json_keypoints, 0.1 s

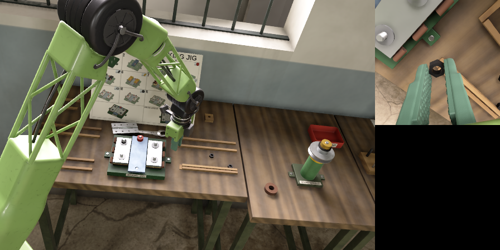R 717 -18 81, 1 0 -100, 97 23 0, 18. Base. Camera 17 -529 1003, 60 42 -68, 67 -73 15
{"arm": {"points": [716.1, -17.9, 201.5, 698.3, -22.7, 81.4, 735.1, -13.9, 81.5]}, "base": [0.0, 0.0, 0.000]}

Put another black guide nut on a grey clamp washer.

{"arm": {"points": [709.9, 9.4, 201.5, 699.5, 2.1, 81.4, 721.8, 16.3, 81.5]}, "base": [0.2, -0.1, 0.000]}
